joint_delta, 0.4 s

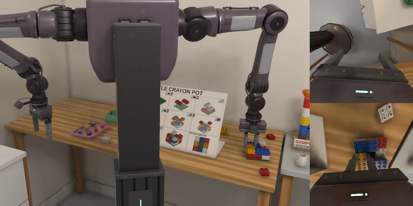R joints 22 97 -96 98 -16 -1 -71, 140 -540 48, -1 0 -100, -33 -95 0, 30. L joints 82 96 -125 126 -52 -23 -123, 232 367 134, 0 0 -100, 82 57 0, 110. Torso joints 869. Base. Camera -1033 104 663, 94 -16 -31, -17 -99 1

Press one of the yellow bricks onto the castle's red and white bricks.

R500503500502500501499510 B500500500
